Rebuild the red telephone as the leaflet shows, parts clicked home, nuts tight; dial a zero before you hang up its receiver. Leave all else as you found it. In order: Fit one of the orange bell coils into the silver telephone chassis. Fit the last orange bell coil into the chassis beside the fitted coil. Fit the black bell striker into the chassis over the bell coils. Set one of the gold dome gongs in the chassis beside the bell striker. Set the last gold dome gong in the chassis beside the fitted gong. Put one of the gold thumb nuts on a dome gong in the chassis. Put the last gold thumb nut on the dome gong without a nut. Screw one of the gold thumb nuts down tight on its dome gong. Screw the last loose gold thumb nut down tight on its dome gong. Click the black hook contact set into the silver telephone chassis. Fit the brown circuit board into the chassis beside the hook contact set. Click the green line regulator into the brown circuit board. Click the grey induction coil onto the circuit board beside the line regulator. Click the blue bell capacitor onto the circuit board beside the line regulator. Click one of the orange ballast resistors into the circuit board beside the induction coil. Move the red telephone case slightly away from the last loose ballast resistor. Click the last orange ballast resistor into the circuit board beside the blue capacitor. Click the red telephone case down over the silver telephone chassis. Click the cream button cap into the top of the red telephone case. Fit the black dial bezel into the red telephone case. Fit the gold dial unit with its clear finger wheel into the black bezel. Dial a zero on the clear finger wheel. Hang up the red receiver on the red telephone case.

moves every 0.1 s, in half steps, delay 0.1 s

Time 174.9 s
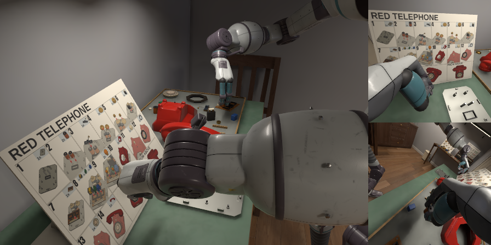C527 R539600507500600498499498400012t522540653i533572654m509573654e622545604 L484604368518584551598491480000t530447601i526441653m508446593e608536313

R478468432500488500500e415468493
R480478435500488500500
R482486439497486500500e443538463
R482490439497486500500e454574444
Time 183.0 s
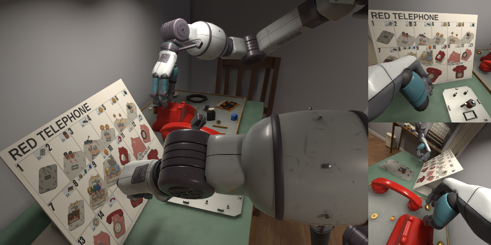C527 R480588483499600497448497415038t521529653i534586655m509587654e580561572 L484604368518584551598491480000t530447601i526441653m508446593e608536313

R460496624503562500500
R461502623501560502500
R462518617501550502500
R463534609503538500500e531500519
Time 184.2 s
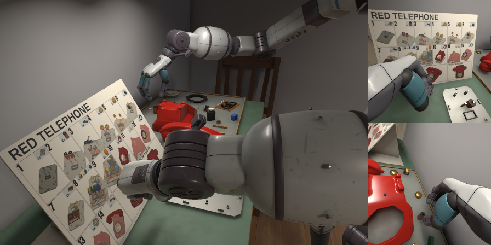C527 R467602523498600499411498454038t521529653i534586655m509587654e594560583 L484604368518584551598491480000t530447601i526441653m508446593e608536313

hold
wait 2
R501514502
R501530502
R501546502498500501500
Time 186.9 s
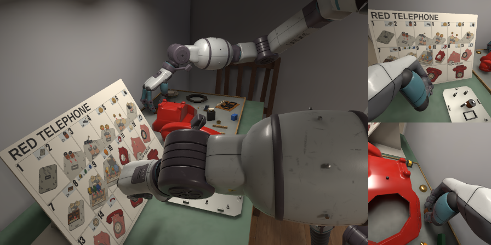C527 R468617523497600499411497454014t521538653i534572655m509574654e596565580 L484604368518584551598491480000t530447601i526441653m508446593e608536313

Rt500503499i500497499m500501500
Rt501508499i499494499m500500499
hold
Rt501505499i499497499
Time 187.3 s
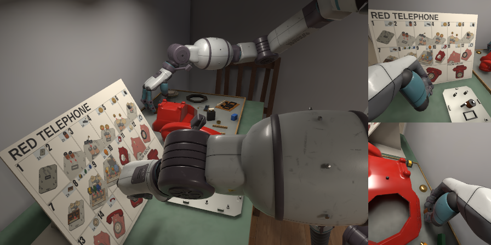C527 R468617523497600499411497454013t521539653i534571655m509573654e596565580 L484604368518584551598491480000t530447601i526441653m508446593e608536313

Rt501505499i499496499m500498500
Rt501506498m500498499
Rm500497499
Rt501507498i499495498
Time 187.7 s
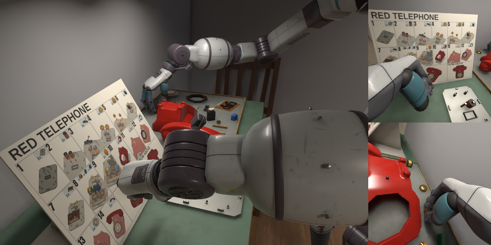C527 R468617523497600499411497454012t521539653i534571655m509573654e596565580 L484604368518584551598491480000t530447601i526441653m508446593e608536313

hold
hold
R500492500
R500480500
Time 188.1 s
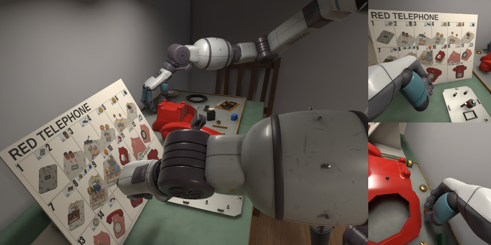C527 R468617523497600499411497454012t521539653i534571655m509573654e596565580 L484604368518584551598491480000t530447601i526441653m508446593e608536313

R500466500t502508498
R502456499
R502436493499500498500i499494498
R505416484t502509498m500497499
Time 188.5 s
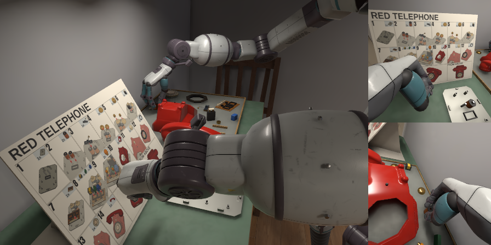C527 R468609523497600499411497454012t521540653i534571655m509573654e595562583 L484604368518584551598491480000t530447601i526441653m508446593e608536313

R510404466500502500500
R515406447500504500500
R522422425499508498500
R527446405500512497500
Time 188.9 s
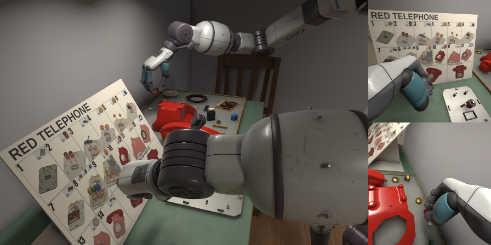C527 R470589514497600498410497456012t521540653i534571655m509573654e591558583 L484604368518584551598491480000t530447601i526441653m508446593e608536313

R531470393502514499500
R531486390500514500500
R533500389500514500500
R532506388500514500500
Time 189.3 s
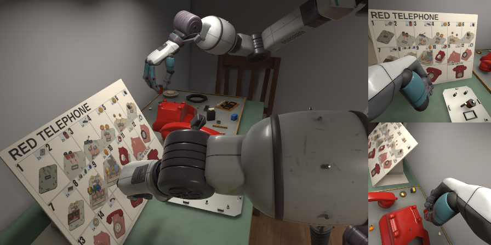C527 R477583491498600499406497466012t521540653i534571655m509573654e584565572 L484604368518584551598491480000t530447601i526441653m508446593e608536313

R532508388499514498500
R532510388499514498500
R532510388500514500500
R532510388500512500500
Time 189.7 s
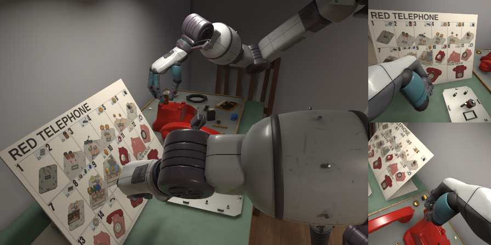C527 R484585467498600498403498476012t521540653i534571655m509573654e578575554 L484604368518584551598491480000t530447601i526441653m508446593e608536313

R533508389500512500500
R533508389500514500500
R534508388500514500500
R533510386500514500500
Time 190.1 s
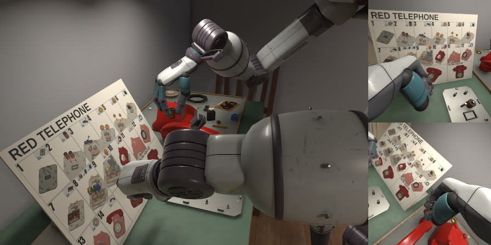C527 R491587443498600498401498486012t521540653i534571655m509573654e574583533 L484604368518584551598491480000t530447601i526441653m508446593e608536313

R532508388500514500500
R533512389500514500500
R531514390501514502500
R531522390500512500500e498510402
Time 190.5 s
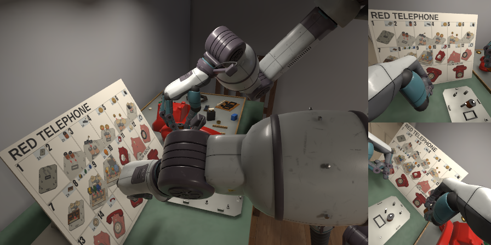C527 R498589418498600499400498497012t521540653i534571655m509573654e573588509 L483604368518584551598491480000t530447601i526441653m508446593e608536313

R529530397500510500500e503508413
R527542408500506500500e513510426
R520548433e516512451
R512546459e517512475
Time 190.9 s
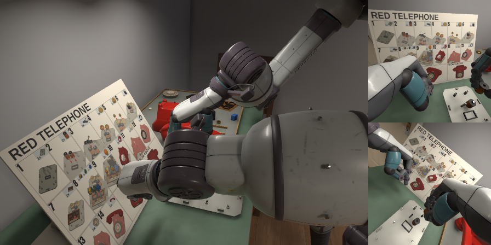C527 R504597397498600499400498503012t521540653i534571655m509573654e574590493 L484604368518584551598491480000t530447601i526441653m508446593e608536313

R506540481498500501500e514510492
R502528493
R502518499
R501512502
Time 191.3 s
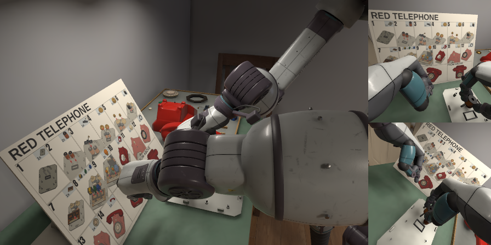C527 R505604393498600499400498504012t521540653i534571655m509573654e577591492 L483604368518584551598491480000t530447601i526441653m508446593e608536313

hold
hold
hold
R500500500
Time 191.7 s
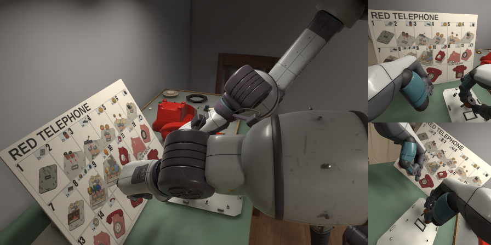C527 R505605393497600499400498504012t521540653i534571655m509573654e577592493 L484604368518584551598491480000t530447601i526441653m508446593e608536313

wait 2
R499502498502502503500
R500506497504502505500
R500508497
R500510500501500502500
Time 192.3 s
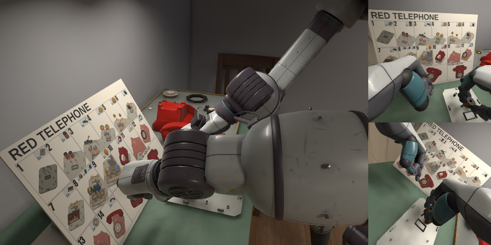C527 R505606393495600500400495504012t521540653i534571655m509573654e577592492 L484604368518584551598491480000t530447601i526441653m508446593e608536313

R500516500
R500526500
R500532500
R500534500
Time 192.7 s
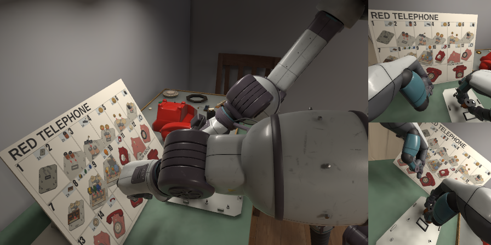C527 R505612393495600501400495504012t521540653i534571655m509573654e579593493 L484604368518584551598491480000t530447601i526441653m508446593e608536313

R500528500
R500518500
R500508500
Re496498505
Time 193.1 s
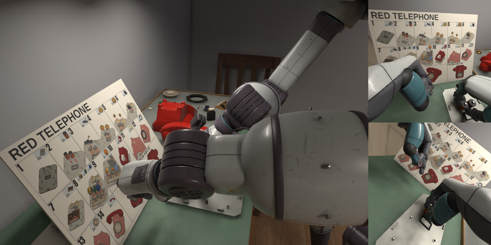C527 R505616393495600501400495504012t521540653i534571655m509573654e581594494 L484604368518584551598491480000t530447601i526441653m508446593e608536313

hold
hold
hold
Rt501506498i499495498m500498499
Rt500502500i500498500m500499500
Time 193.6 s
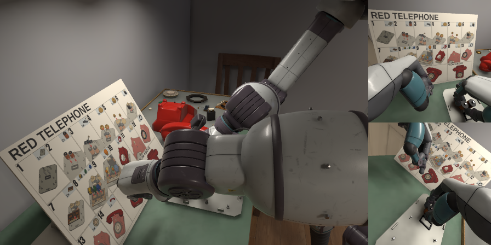C527 R505616393495600501400495504012t521540653i534571655m509573654e580593494 L484604368518584551598491480000t530447601i526441653m508446593e608536313

Rt500499500i500501500m500501500
hold
Ri500501500m500501500
Rt500499500i500501500m500502500
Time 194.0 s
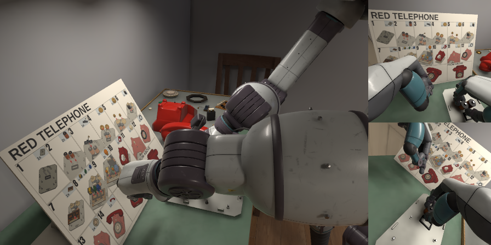C527 R505616393495600501400495504015t521538653i534573655m509574654e580594494 L484604368518584551598491480000t530447601i526441653m508446593e608536313

Rt500497500i500503500m500504500
Rt500496500i500504500m500505500
R500500500t500498500i500503500m500505500
Rt501500500i500501500
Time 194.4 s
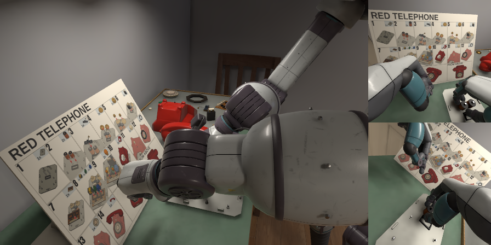C527 R505616393495600501400495504021t521535653i534576655m509577654e580594494 L484604368518584551598491480000t530447601i526441653m508446593e608536313

R499498498t501502500m501504501
R499488498
R499474498t500502500
R500468500500500500500
R501472502i499503500m499499500
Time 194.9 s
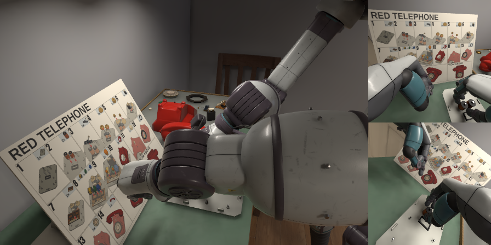C527 R505612393495600501400495505021t522537653i534576655m510580655e579593493 L483604368518584551598491480000t530447601i526441653m508446593e608536313

R500484500
R500494500
hold
hold
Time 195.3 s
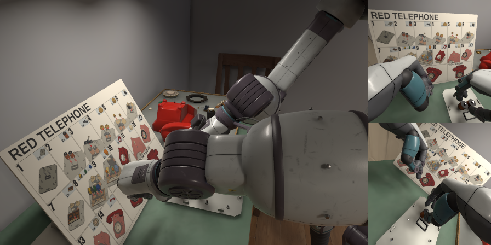C527 R505609393495600501400495505021t521537653i533579655m509579654e578592493 L484604368518584551598491480000t530447601i526441653m508446593e608536313

hold
Rt500495501i500507501m500496497
Rt499479503i497524503m498482483
Rt499462502i493539501m498475461
Rt501460499i490541497m500483452
Rt501468495i491527494m501496461
